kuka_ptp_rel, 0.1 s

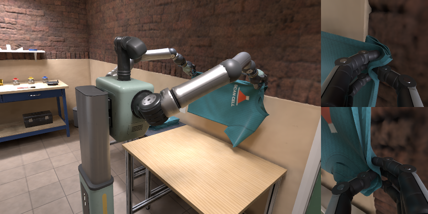R joints 124 29 -119 61 -43 -2 127, 878 -273 529, 86 2 -51, 51 1 86, 0, tips 0 -4 141, 23 4 144, 0 14 148, -23 4 144. L joints 127 30 -124 65 -41 -2 -49, 869 296 532, 87 2 -50, 50 1 87, 0, tips 0 3 141, 23 0 143, 0 -14 148, -23 -3 144. Torso joints 789. Base. Camera -379 -862 737, 58 76 -30, 80 -60 4

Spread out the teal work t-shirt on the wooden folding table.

R: GRIP(0.0)
